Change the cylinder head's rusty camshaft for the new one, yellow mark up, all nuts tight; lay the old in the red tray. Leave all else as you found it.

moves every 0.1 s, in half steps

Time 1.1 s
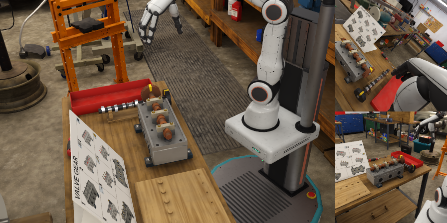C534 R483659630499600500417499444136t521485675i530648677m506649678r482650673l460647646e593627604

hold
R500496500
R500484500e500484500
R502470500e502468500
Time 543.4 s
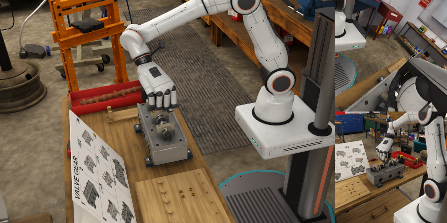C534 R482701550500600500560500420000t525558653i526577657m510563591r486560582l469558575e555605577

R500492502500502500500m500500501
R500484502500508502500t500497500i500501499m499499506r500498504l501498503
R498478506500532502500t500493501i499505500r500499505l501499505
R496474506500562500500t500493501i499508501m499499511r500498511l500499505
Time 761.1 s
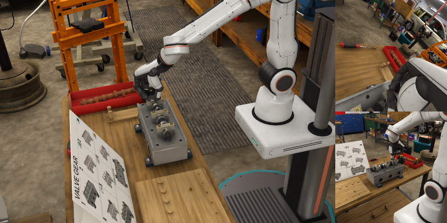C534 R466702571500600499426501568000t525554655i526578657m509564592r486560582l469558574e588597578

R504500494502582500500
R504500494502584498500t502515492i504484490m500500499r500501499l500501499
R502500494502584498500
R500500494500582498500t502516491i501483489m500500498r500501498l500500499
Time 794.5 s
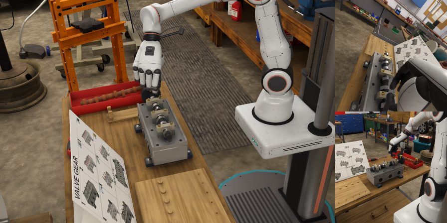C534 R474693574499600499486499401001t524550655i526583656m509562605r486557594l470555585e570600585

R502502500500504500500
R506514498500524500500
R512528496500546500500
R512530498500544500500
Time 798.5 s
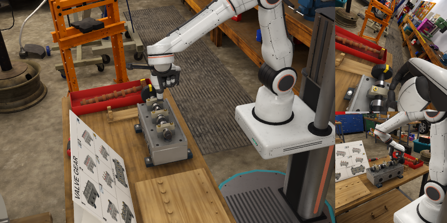C534 R478702573498600500516500599000t524556653i526579657m509564589r486561580l469559572e572599572

R500504496498600496500
R500504496498600496500
R500502496498600496500
R498502496496602496500
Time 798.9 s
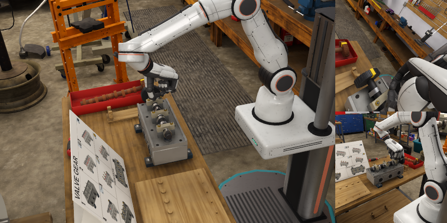C534 R477701573499600501580500560000t524556653i526579657m509564589r486561580l469559572e553607569

R498502498496602498500t502507498i502489494
R498502498496604498500
R498502498496602500500
R498502500496602500500
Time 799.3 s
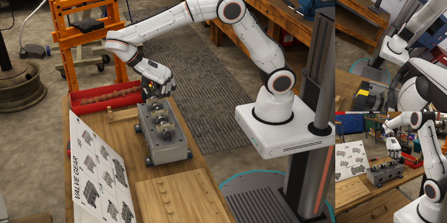C534 R477701572500600502599500486000t524556654i526579657m509564589r486561580l469559572e543612575

R498504500496600500500
R498504502496588502500
R500502502494552502500
hold
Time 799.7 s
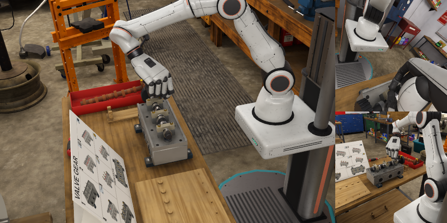C534 R476701572501600500579499439000t524556654i526579657m509564589r486561580l469559572e545611582

hold
R502498500500500500500
hold
hold
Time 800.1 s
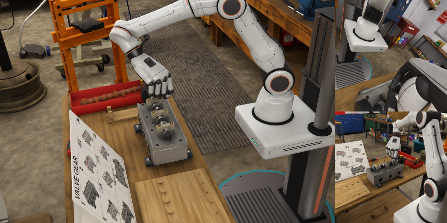C534 R476701572501600501579499439000t524556654i526579657m509564589r486561580l469559572e545611582

hold
hold
R502502500498490502500t501504499i501494497
R502504500498476502500t499500500i500499500
R502502500498444502500t500499500i500501500
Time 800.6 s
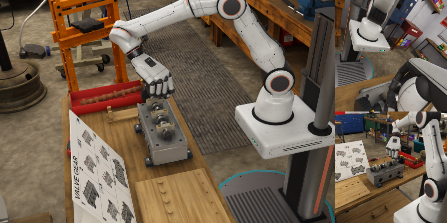C534 R476701572500600499584500446000t525556654i526579657m509564589r486561580l469559572e545611581

R504502500500416500500t500498500i500502500
R504502498502400500500t500497500i500503500
R504502498502396500500t500496500i499503500
R504500500502396498500i499504500
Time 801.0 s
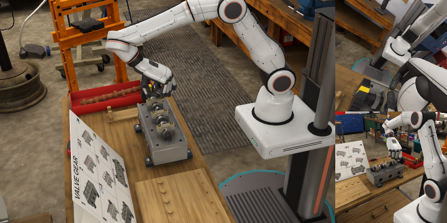C534 R477702572499600498599501512000t524553654i526582657m509564589r486561580l469559572e544611574

R506498500504394498500
R504498500504396500500i500501500m500499505r500499502l501498503
R504498502502394500500t500499501m500499508r500495505l500499505
R504498502502396500500m499499508r500497509l501496506
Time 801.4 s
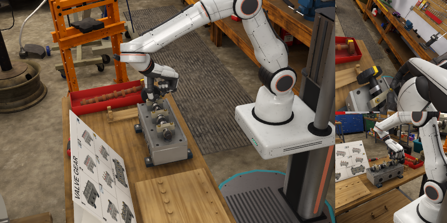C534 R477702573500600499560501580001t524551654i525584657m510563594r486559582l469557575e556605569

R504496502502396500500m499500508r500500506l501498507
R504496504502396502500m500499507r500499505l501499506
R504496504502398502500m500499505r500500503
R502496504500404502500i500499499m500500503r500500503l501500503
